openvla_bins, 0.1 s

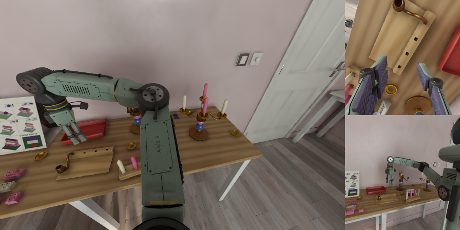R -418 88 510, -2 79 61, -62 -49 62, 52. Base. Camera 561, 0 -80 -59

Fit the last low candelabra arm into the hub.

117 140 126 130 140 135 110 128 128 128
